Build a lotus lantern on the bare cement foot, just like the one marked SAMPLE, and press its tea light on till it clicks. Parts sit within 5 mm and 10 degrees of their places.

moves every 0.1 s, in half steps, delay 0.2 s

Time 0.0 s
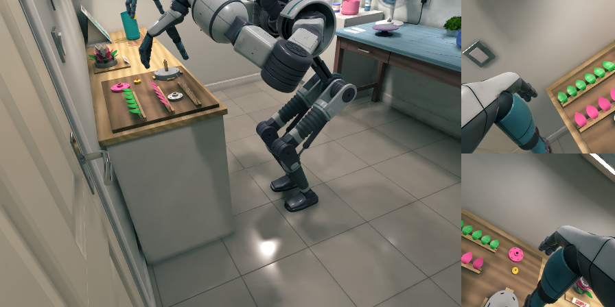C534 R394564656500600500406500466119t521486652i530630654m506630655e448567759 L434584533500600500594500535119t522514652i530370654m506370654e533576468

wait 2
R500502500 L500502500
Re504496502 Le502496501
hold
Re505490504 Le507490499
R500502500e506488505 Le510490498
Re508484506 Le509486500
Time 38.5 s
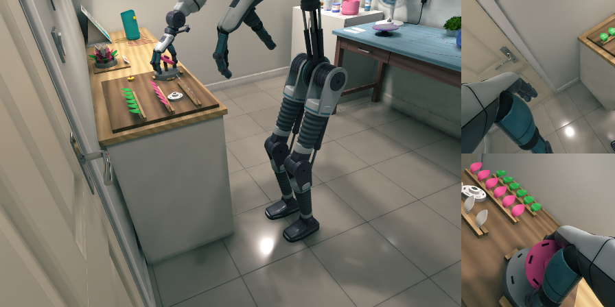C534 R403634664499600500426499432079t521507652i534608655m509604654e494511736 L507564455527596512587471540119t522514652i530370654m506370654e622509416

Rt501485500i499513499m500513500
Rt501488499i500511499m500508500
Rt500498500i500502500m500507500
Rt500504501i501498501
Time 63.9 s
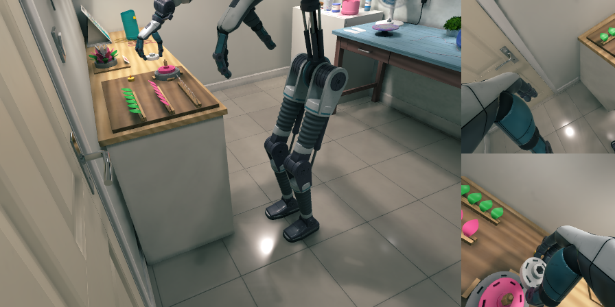C534 R387617665500600500409500459062t521514653i534597655m509596654e493510736 L507564456527596512587471540119t522514652i530370654m506370654e622509415

hold
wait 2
R513500500
R528500498500498500500
R545500500
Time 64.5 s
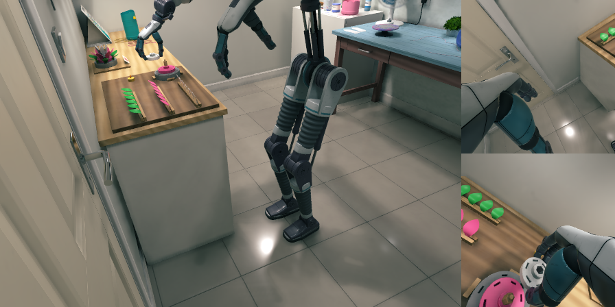C534 R387617665500600500409500459062t521514653i534597654m509596654e494510736 L507564456527596512587471540119t522514652i530370654m506370654e622509415

R556500499
R558502500
R549506500e532498511
R530514499
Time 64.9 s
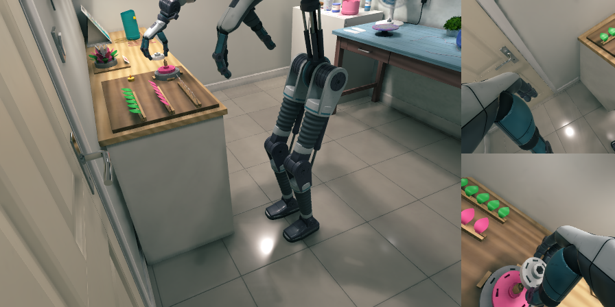C534 R397617665500600500409500459062t521514653i534597654m509596654e501507739 L507564456527596512587471540119t522514652i530370654m506370654e622509415

R513518497
R504526500
R500520500
R500514500
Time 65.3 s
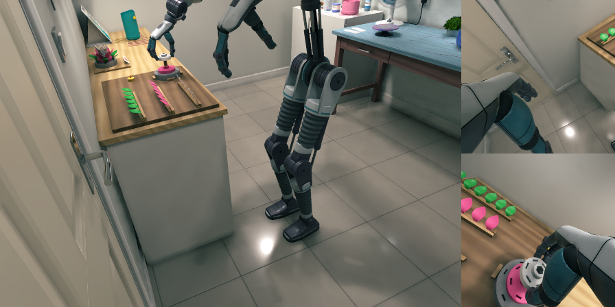C534 R403620665500600500409500458062t521514653i534597654m509596654e502508739 L507564456527596512587471540119t522514652i530370654m506370654e622509415

R503510499
hold
hold
hold
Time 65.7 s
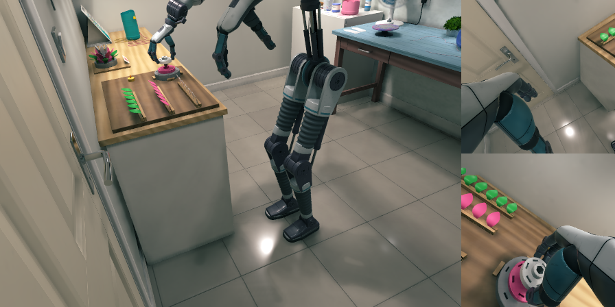C534 R402622665500600500409500459062t521514653i534598655m509596654e501508739 L506564456527596512587471540119t522514652i530370654m506370654e622509416

R501508498
R501514498
R501520498
R503522499
R503518499
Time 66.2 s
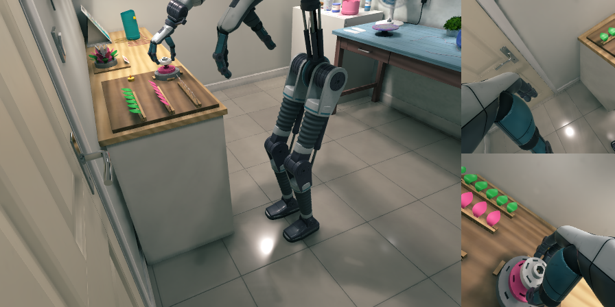C534 R402624665500600500409500459062t520514653i534598655m509596654e500509739 L507564456527596512587471540119t522514652i530370654m506370654e622509415

R501512498
Rt503518499i498490499m500491499
hold
hold
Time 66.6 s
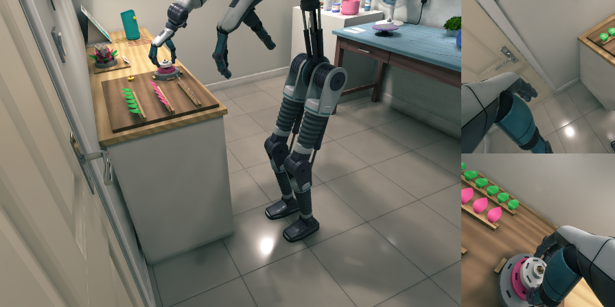C534 R402628665500600500409500459062t520514653i534598654m509596654e498509738 L506564456527596512587471540119t522514652i530370654m506370654e622509415

hold
R501502498499500502500t501509500i500495500m500495499
Rt499500500i501500500m501500500
Rt500499500i500501500m500501500
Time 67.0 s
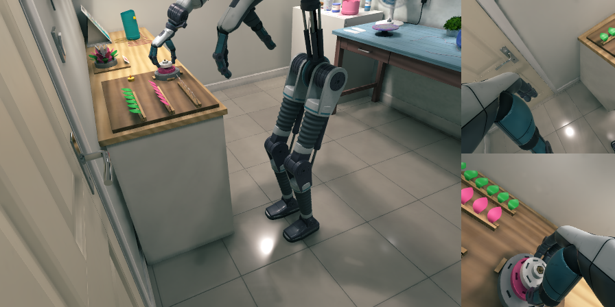C534 R402627665499600500409499459063t521514653i533598655m509596655e498509738 L507564456527596512587471540119t522514652i530370654m506370654e622509415

Rm500501500
Rt501500500i499501500m500501500
R500500500t501499500i500501500m500501500
Rt501496500i500506500m500505500
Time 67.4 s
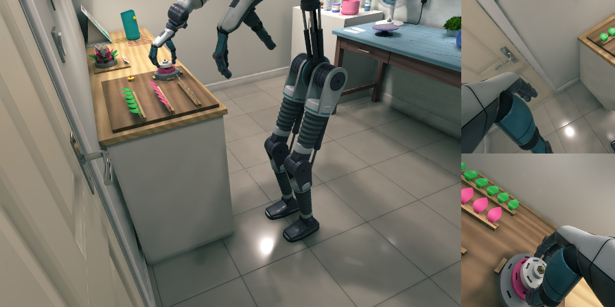C534 R402628665499600500409499459067t520512653i533599655m509598655e498509738 L507564456527596512587471540119t522514652i530370654m506370654e622509415

Rt501492500i500508500m500512500
Rt500495500m500509500
Rt500499500
hold
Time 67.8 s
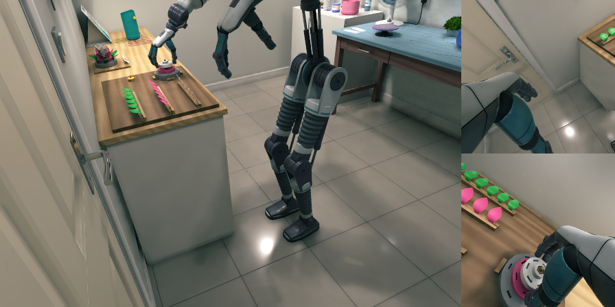C534 R402628665499600500409499459081t521506653i533607655m509608655e498509738 L507564455527596512587471540119t522514652i530370654m506370654e622509416

hold
R500496500
R500490500
R500490500
hold
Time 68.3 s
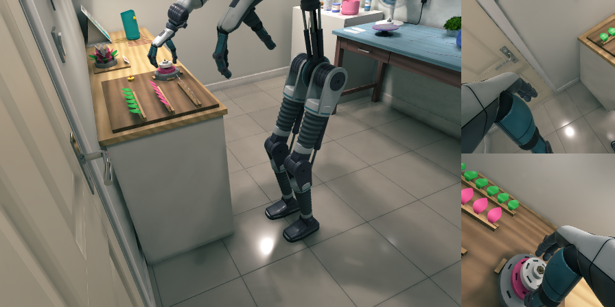C534 R402627665499600500409499459081t521507653i533608655m509609655e499509738 L507564456527596512587471540119t522514652i530370654m506370654e622509416

hold
R500500500
hold
R500498500
R500496500
R501482498
R500458496501500498500
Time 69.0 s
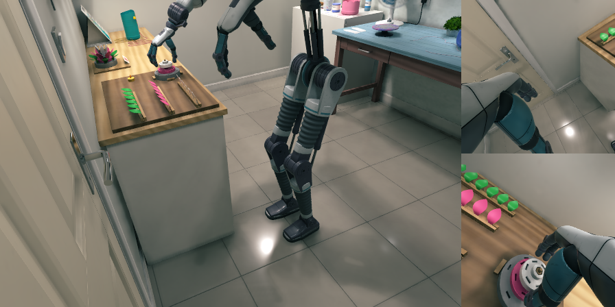C534 R402626665499600500409499459081t521507653i533608655m509609655e499509739 L507564456527596512587471540119t522514652i530370654m506370654e622509416

R496438480504498495500
R493428454508492493500
R490438420512488488500t500504500i500497500m500497500
R485456386520484483500t500507500i500493500m500493500
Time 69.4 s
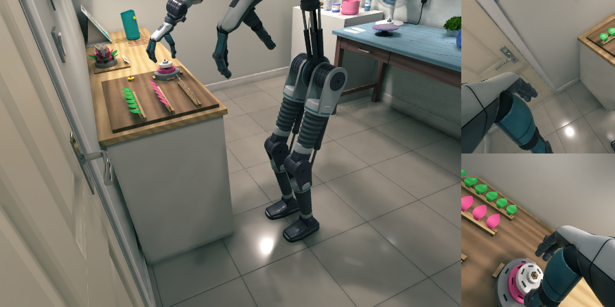C534 R402616662501600502409501458081t521507653i533608655m509609655e501507739 L507564456527596512587471540119t522514652i530370654m506370654e622509416

R480476363525480481500t500510500i500490500m500490500
R478488353528480480500t500511500i500490500m500489500
R480496350528480480500t500510500i500490500m500489500e346538400
R482500351528480483500t500510500i500489500m500489500e346530382
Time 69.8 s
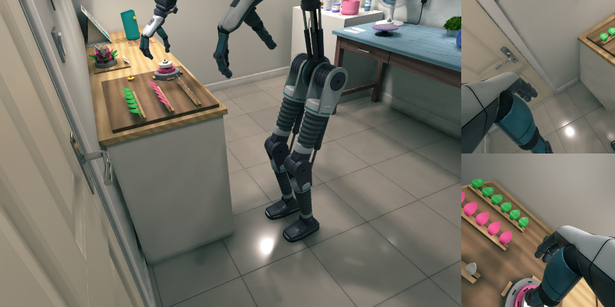C534 R400608639511598516416518448064t521515653i533599655m509600655e478514728 L507564456527596512587471540119t522514652i530370654m506370654e622509415

R483500353530478484500t500509500i500489500m500489500e353524368
R484502356529480485500t500509500i500489500m500489500e366524356
R484500356529480487500t500510500i500489500m500489500e380518345
R485502359529480487500t500510500i500494500m500494500e393520336
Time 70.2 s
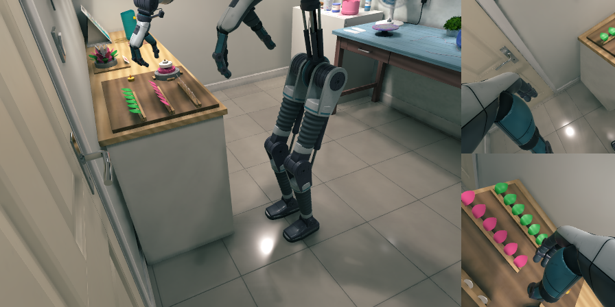C534 R396608610519590538428539443038t521527653i533586655m509586655e448520702 L507564456527596512587471540119t522514652i530370654m506370654e622509415

R486506360530480488500t500502500i500499500m500499500e407524330
R486506360529480490500t500504499i500496499m500496499e423522322
R486500360529480492500t500501500i500498500m500498500e439510316
R486500360529480494500t500501500i500499500m500499500e453504310
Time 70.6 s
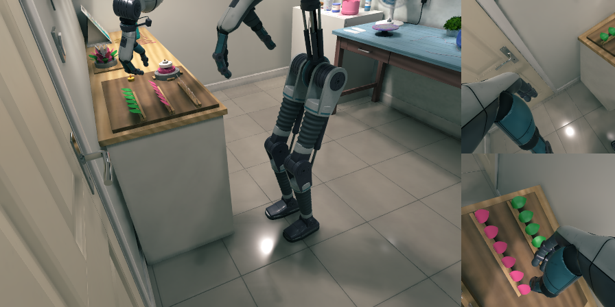C534 R393608582521578559441558444023t521536653i533578655m509579655e428524667 L507564456527596512587470540119t522514652i530370654m506370654e622509415

R490506361529480494500t500507499i500497500m500497499e468506306
R491510364529480494500t500503500i501500500m500500499e485510308
R488510370529480496500t500504499i500498499m500498499e502510309
R489530381528482498500t500499501i500501500m500501501e519522320
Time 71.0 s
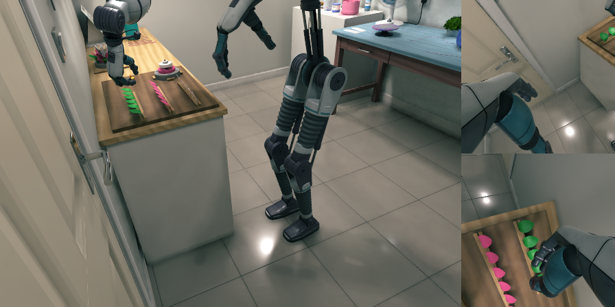C534 R390608554516563576452572450015t522540653i533575655m509575654e421525627 L507564456527596512587470540119t522514652i530370654m506370654e622509415

R491556400522484500500m500501501e533536338
R495588433515488501500e536554382
R494604466508492502500i500501500e536568426
R497596492
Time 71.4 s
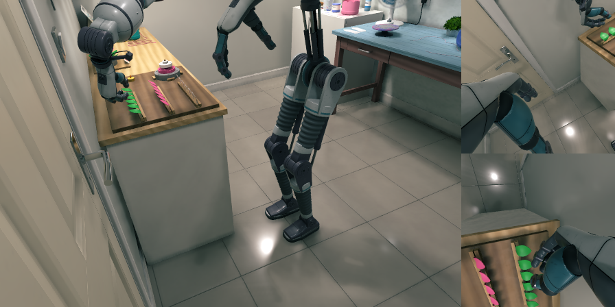C534 R388615531508547588459582460015t522540654i534575654m509576655e427532593 L507564455527596512587471540119t522514652i530370654m506370654e622509415

R496568503
R496534505
R501518503
hold
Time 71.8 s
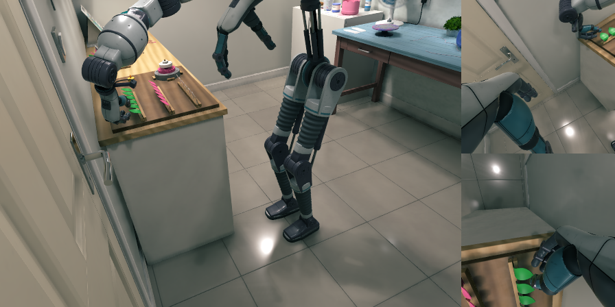C534 R387631529506545589460583461016t522540654i534576654m509576655e431542587 L506564456527596512587471540119t522514652i530370654m506370654e622509416

R500502500
hold
hold
hold
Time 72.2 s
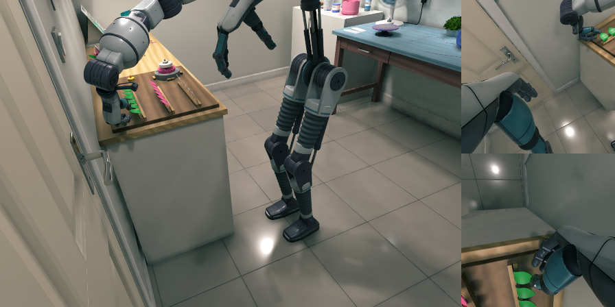C534 R387633528506545589460583460016t522540654i534576654m509576655e431542587 L507564455527596512587471540119t522514652i530370654m506370654e622509416

R499500502
hold
hold
hold
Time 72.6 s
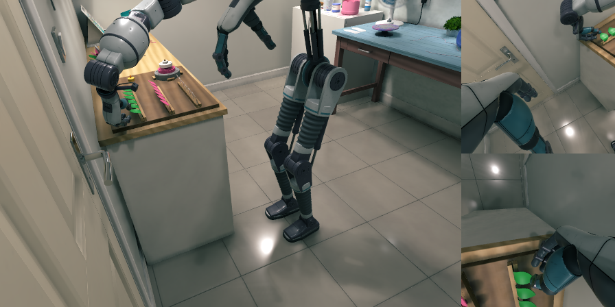C534 R387633529506546589460582460016t522540654i534576654m509576655e431542588 L507564456527596512587471540119t522514652i530370654m506370654e622509416

R504500500503500499500
R509498500508502497500
R511502505515504496500
R510508512521508494500
R506514519525508494500
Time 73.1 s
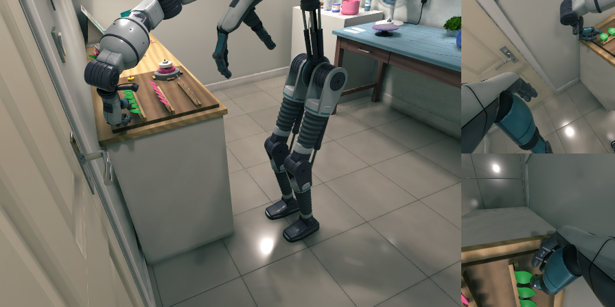C534 R388632529507542590460584464016t522540654i534576654m509576655e432543585 L507564456527596512587471540119t522514652i530370654m506370654e622509416

R503514521525508494500
R500510518520506496500
R501506512513504497500
R501502507
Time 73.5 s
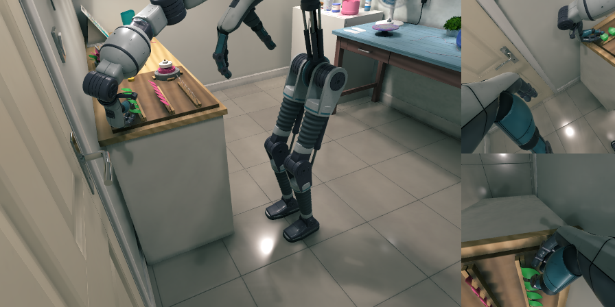C534 R390634533514526595462591481016t522540654i534576654m509576655e438548575 L507564455527596512587471540119t522514652i530370654m506370654e622509415

hold
hold
Rt500503500i500499500m500498500
Rt500506500i500496500m500495500
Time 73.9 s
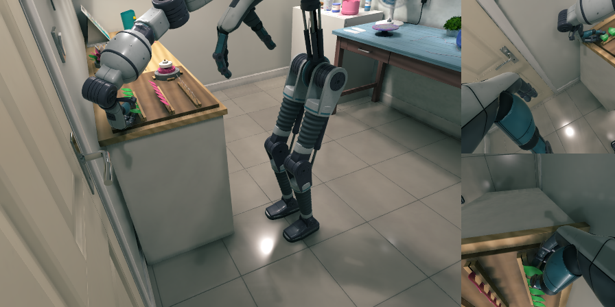C534 R390634534515523596463592484016t522540654i534576654m509576655e439549574 L507564456527596512587471540119t522514652i530370654m506370654e622509416

Rt500506500m500495500
Rt500506500i500495500m500494500
Rt500506500i500495500m500494500
Rt500505499i500495500m500494499
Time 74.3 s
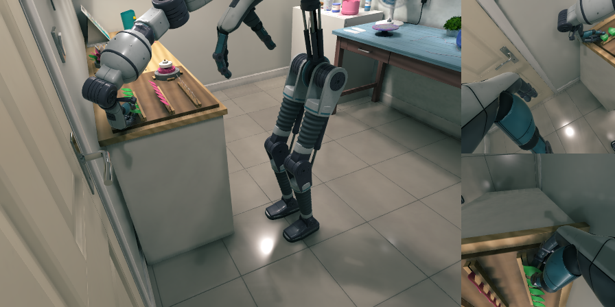C534 R390634534515523596463592484006t522546654i534572654m509571655e439549574 L507564455527596512587471540119t522514652i530370654m506370654e622509415

Rt500501499i500499500m500499499
Rt500505498i499499499m500499499
Rt500508498i499498499m500498499
Rt500507498
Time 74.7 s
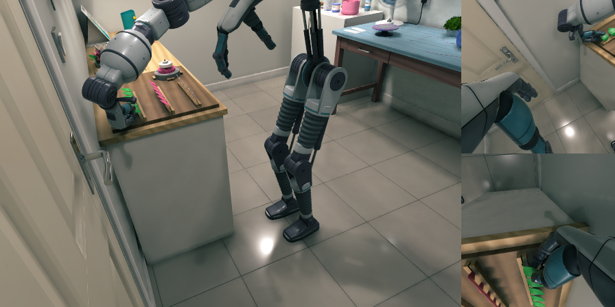C534 R390634534515523596463591484000t522548654i534569655m509567654e439549574 L507564456527596512587471540119t522514652i530370654m506370654e622509416

hold
Ri499496499
hold
hold
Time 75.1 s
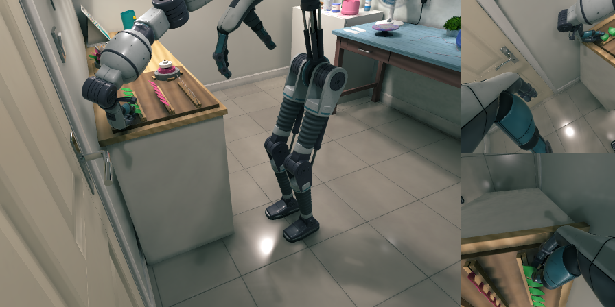C534 R390634534515523596463591484000t522550653i534570655m509567655e439549574 L507564455527596512587471540119t522514652i530370654m506370654e622509416

R501500498
hold
hold
hold
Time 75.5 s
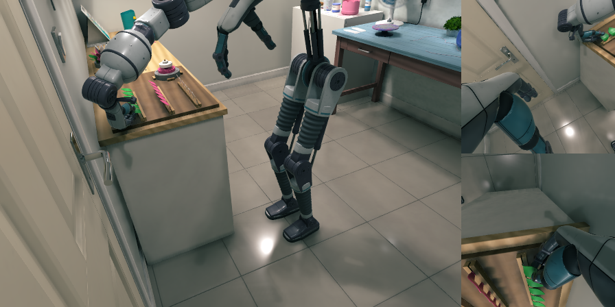C534 R390634534515523596463591484000t522549653i533570655m509567654e439549574 L507564456527596512587471540119t522514652i530370654m506370654e622509416

R500496500
R499490502
R499484502
R500478500
R501462498
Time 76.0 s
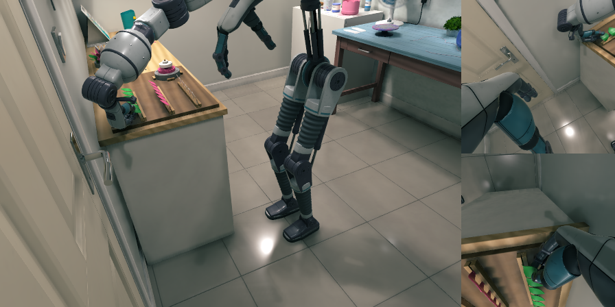C534 R390633534515523596463591484000t522549653i533570655m509567654e438548575 L507564455527596512587471540119t522514652i530370654m506370654e622509416

R504444502
R522434511e465456545
R540434518e463456558
R544448519e470466552
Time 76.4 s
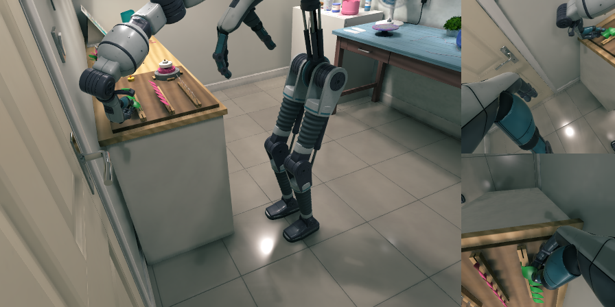C534 R390624534515523596463591484000t521550653i533569655m509567655e433541581 L507564455527596512587471540119t522514652i530370654m506370654e622509416

R537464516
R522482509
hold
hold
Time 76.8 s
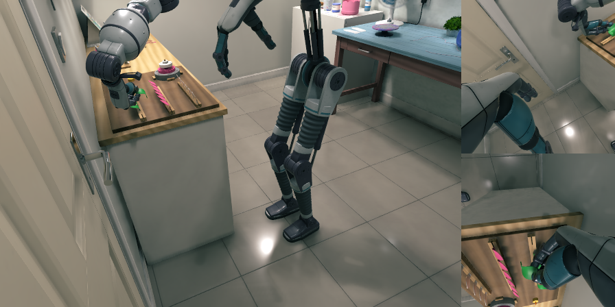C534 R399614538514523596463591483000t521550653i533569655m509567655e428536590 L507564456527596512587471540119t522514652i530370654m506370654e622509416

hold
R501494512500510500500e495488506
R502486528498522499500e488472521
R500478549496540500500e479452543
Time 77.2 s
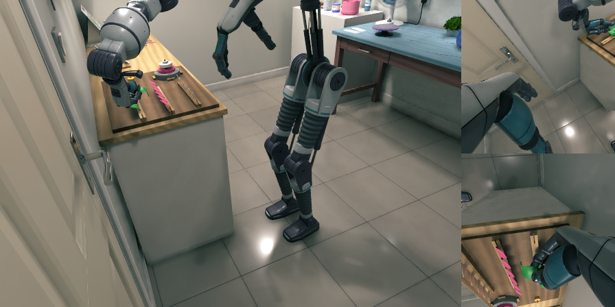C534 R399614538515523596463591484000t521550653i533569655m509567655e428535590 L506564455527596512587471540119t522514652i530370654m506370654e622509415

R501476567495554502500e474440563
R502480581495562502500e471440582
R504486587493566501500e475460606
R505492589492570503500e480484626
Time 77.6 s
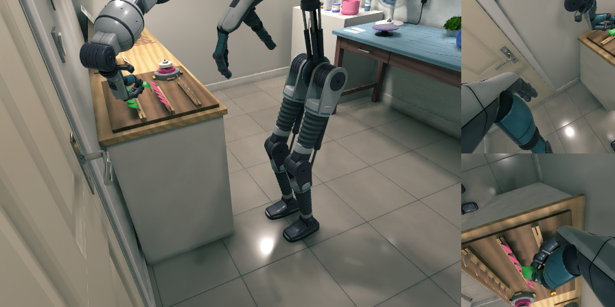C534 R401610549543525587459591494000t521550653i533569655m509567655e423524602 L507564455527596512587471540119t522514652i530370654m506370654e622509416

R507494590494570504500e489496640
R508496593496570505500e498500646
R510498594496570505500e508498651
R511498595496570505500e517496656
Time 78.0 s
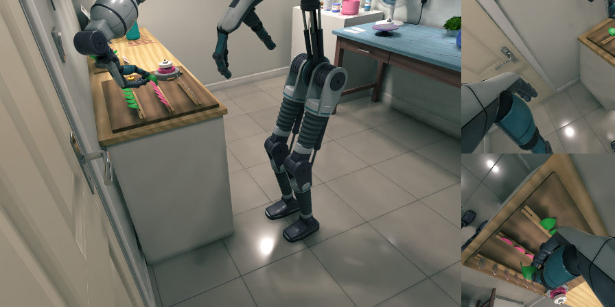C534 R404608565577530557457590510000t521550653i533569655m509567655e421522629 L506564456527596512587471540119t522514652i530370654m506370654e622509416

R512498593497570505500e528494656
R514500594497570505500t501504499e539496657
R514498594497568505500e550492656
R516496595499568506500e564498656
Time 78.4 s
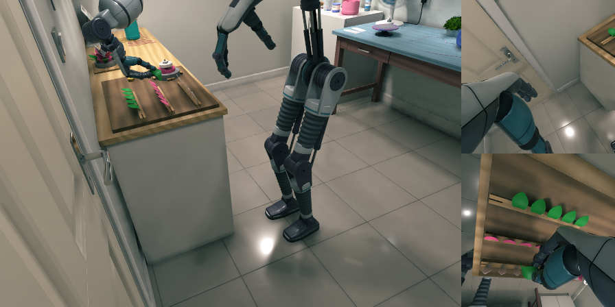C534 R407609582593535514463588528000t521550653i533569655m509567655e426521661 L507564456527596512587471540119t522514652i530370654m506370654e622509416

R520500595501568507500
R521500593501568507500
R520498590502568505500
R522498591502568505500
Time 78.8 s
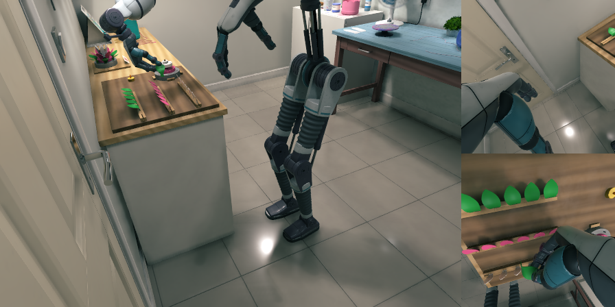C534 R411609600586540469475587543000t522549653i533569655m509567655e441520692 L506564456527596512587471540119t522514652i530370654m506370654e622509416

R523498589503568504500
R526498588503566504500
R527498587505566504500
R527498585505566504500
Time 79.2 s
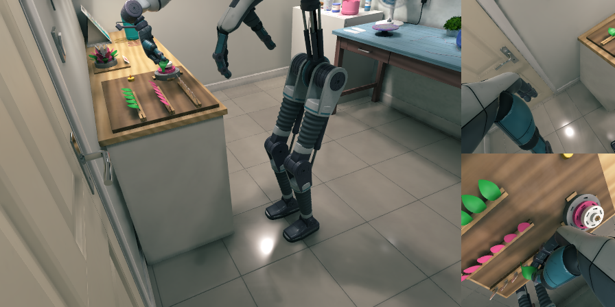C534 R414608617560544433496585552000t522549653i533569655m509567655e462517717 L507564456527596512587471540119t522514652i530370654m506370654e622509416

R528500583505566503500
R527500582505566503500
R527498582506566501500
R527498580507566499500e618480551
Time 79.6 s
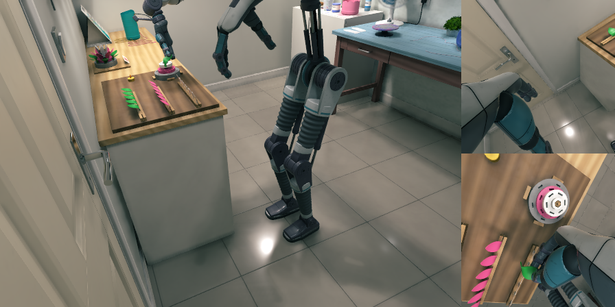C534 R418608633522548415518584552000t522549653i533569655m509567655e487512733 L507564456527596512587471540119t522514652i530370654m506370654e622509416

R527500578507566499500
R526504575504566500500
R530518575506564496500
R521530562505556498500
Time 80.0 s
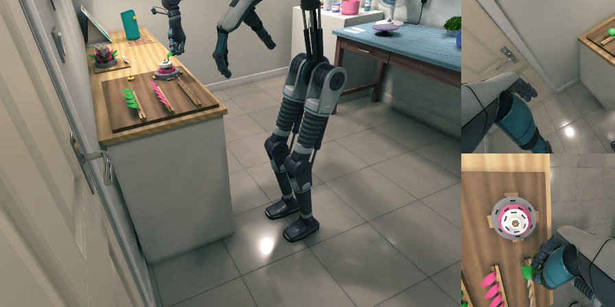C534 R422608650480552417541582541000t522549653i533569655m509567655e510508742 L507563456527596512587471540119t522514652i530370654m506370654e622508416

R515548547505546498500
R509554531503528499500
R504546515503514499500
R500526504
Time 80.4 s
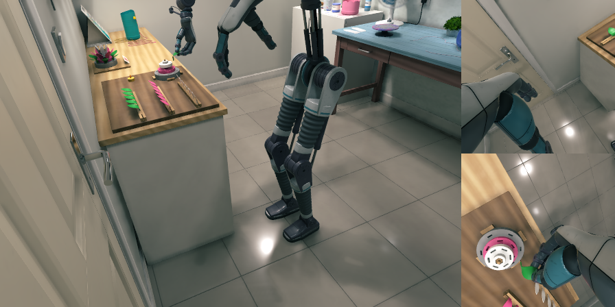C534 R425616662452555432555580526000t522549653i533569655m509567655e518505744 L507564455527596512587471540119t522514652i530370654m506370654e622508416

hold
R502500501500500500500
hold
hold
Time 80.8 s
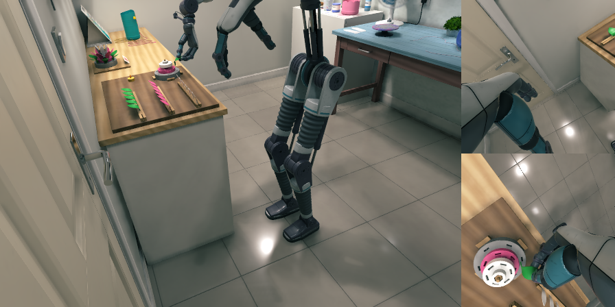C534 R425621664449555434555580524000t522549653i533569655m509567655e516505743 L506564456527596512587471540119t522514652i530370654m506370654e622508416

R504510497e501508498
R507520495
R506524496
R498516499
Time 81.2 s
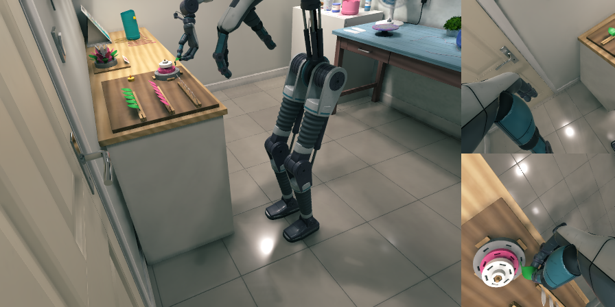C534 R426622664450556434556579524000t522549653i533569655m509567655e516506743 L507564456527596512587470540119t522514652i530370654m506370654e622509415

R502518501
R500512500
R499508497
R500506496
